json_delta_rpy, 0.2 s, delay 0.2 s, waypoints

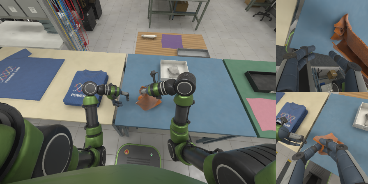R 436 -12 1092, 50 35 -79, 49 -87 -7, 0, tips 0 -8 145, 12 1 146, -12 3 146. L 410 128 961, -1 -42 -91, 42 -82 38, 35, tips 0 27 146, 12 -26 146, -12 -26 146. Base. Camera 101 7 1601, 52 5 -85, 9 -100 0

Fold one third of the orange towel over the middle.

{"right": {"position": {"x": 0.2, "y": -0.2, "z": 0.2}, "rotation": {"roll": -0.3, "pitch": -0.4, "yaw": -0.6}, "thumb": {"thumb_x": 0.0, "thumb_y": 31.2, "thumb_z": -20.4}, "index": {"index_x": 0.0, "index_y": -23.3, "index_z": -13.9}, "middle": {"middle_x": 0.0, "middle_y": -23.4, "middle_z": -13.5}}, "left": {"position": {"x": 14.5, "y": -2.8, "z": -13.3}, "rotation": {"roll": -7.3, "pitch": 2.4, "yaw": 10.2}, "thumb": {"thumb_x": 0.0, "thumb_y": -0.1, "thumb_z": -0.8}, "index": {"index_x": 0.0, "index_y": 0.7, "index_z": -0.1}, "middle": {"middle_x": 0.0, "middle_y": 0.7, "middle_z": -0.1}}, "base": {"forward": 0.0, "left": -0.4, "turn_left": 0.0}}
